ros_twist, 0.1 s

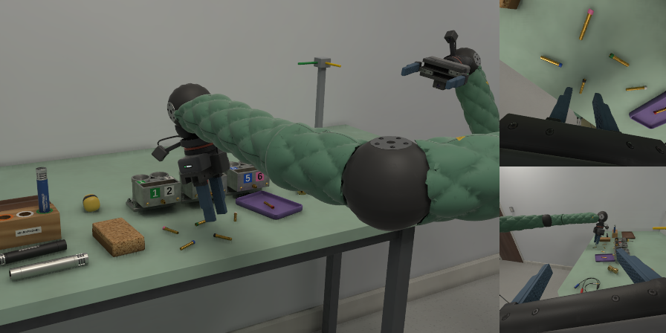R 496 -425 262, 50 86 -7, 86 -49 15, 110. L 906 64 53, -25 6 -97, -23 -97 0, 36. Camera 628 1153 497, 18 -94 -30, -98 -20 2

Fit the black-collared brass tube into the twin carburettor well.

right_twist: {linear: {x: 0.000, y: 0.000, z: 0.000}, angular: {x: 0.00, y: 0.00, z: 0.00}}
right_gripper: {position: 0.110}
left_twist: {linear: {x: 0.001, y: -0.001, z: -0.042}, angular: {x: 0.00, y: 0.00, z: 0.00}}
left_gripper: {position: 0.022}
